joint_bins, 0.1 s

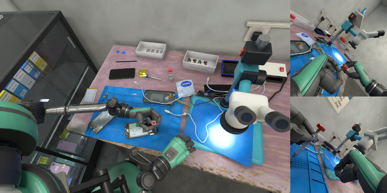R joints 24 21 -61 106 -42 -53 67, 494 46 50, 61 10 -79, 76 24 61, 0, tips 13 40 123, 21 48 125, 4 50 125, -12 51 122, -28 53 109. L joints -13 44 -11 108 137 -27 -20, 421 139 82, 9 -99 -14, -100 -9 1, 0, tips 19 -38 105, 19 -54 107, 7 -45 63, -10 -43 56, -22 -41 51. Torso joints 246. Camera 362 -77 694, 13 52 -84, 88 -45 -15

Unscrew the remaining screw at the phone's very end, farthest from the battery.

128 128 128 128 128 128 128 1 128 128 128 128 128 128 128 128 128 128 128 128 128 128 128 122 122 131 133 126 139 126 0 128 128 128 128 128 128 128 128 128 128 128 128 128 128 128 128
